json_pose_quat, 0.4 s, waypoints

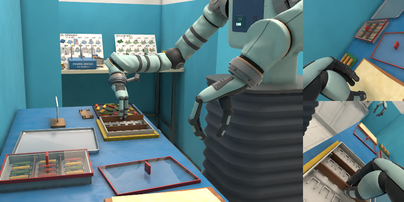R 442 -168 843, -2 5 -100, 10 99 5, 0, tips 12 33 105, 18 44 106, 4 46 105. L 388 430 963, 0 0 -100, -98 17 0, 22, tips 13 -22 105, 17 -56 105, 3 -57 105. Base. Camera 673 1021 1166, -26 -94 -22, -96 26 2
{"right": {"position": [0.442, -0.168, 0.843], "rotation": [0.009, -0.048, -0.998, -0.026], "gripper": 0.000, "thumb": [0.012, 0.033, 0.105], "index": [0.018, 0.044, 0.106], "middle": [0.004, 0.046, 0.105]}, "left": {"position": [0.388, 0.430, 0.963], "rotation": [0.002, 0.643, -0.766, 0.001], "gripper": 0.022, "thumb": [0.013, -0.022, 0.105], "index": [0.017, -0.056, 0.105], "middle": [0.003, -0.057, 0.105]}, "base": [0.000, 0.000, 0.000]}

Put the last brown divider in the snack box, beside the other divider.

{"right": {"position": [0.441, -0.167, 0.831], "rotation": [0.006, -0.047, -0.999, -0.026], "thumb": [0.013, 0.041, 0.102], "index": [0.017, 0.038, 0.104], "middle": [0.004, 0.043, 0.104]}, "left": {"index": [0.017, -0.056, 0.106]}}
